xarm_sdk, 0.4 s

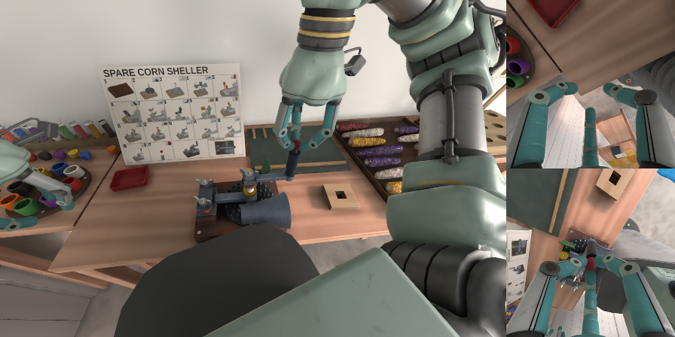R 304 -202 231, 0 1 -100, -93 37 0, 13, tips 0 -14 147, 13 7 147, -12 7 146. L 395 267 148, 1 0 -100, -27 -96 -1, 45, tips 0 30 146, 27 -15 147, -26 -16 146. Base. Head -22 47. Camera 99 -30 430, 63 -26 -73, -37 -93 0
right.set_servo_cartesian([304.3, -202.4, 230.6, 179.9, 0.3, -111.7])
right.set_gripper_position(76)
right.move_thumb(0.0, -14.4, 146.6)
right.move_index(12.8, 7.3, 146.9)
right.move_middle(-12.1, 6.7, 146.0)
left.set_servo_cartesian([395.0, 266.7, 148.3, -179.7, -0.3, -15.7])
left.set_gripper_position(268)
left.move_thumb(0.0, 30.4, 146.4)
left.move_index(26.7, -15.2, 146.9)
left.move_middle(-25.9, -15.6, 146.1)
base.move(0.0, 0.0, 0.0)
head.move(-22.0, 47.1)

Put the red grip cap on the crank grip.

right.set_servo_cartesian([303.1, -202.1, 227.1, 179.9, 0.3, -111.8])
right.set_gripper_position(0)
right.move_thumb(0.0, -4.9, 142.2)
right.move_index(1.4, -1.3, 139.8)
right.move_middle(-2.0, 1.6, 140.9)
left.set_servo_cartesian([394.9, 266.9, 148.3, -179.6, -0.3, -15.7])
left.set_gripper_position(269)
left.move_thumb(0.0, 30.7, 146.4)
left.move_index(26.8, -15.4, 146.9)
left.move_middle(-26.1, -16.1, 146.2)
base.move(0.1, -0.1, 0.0)
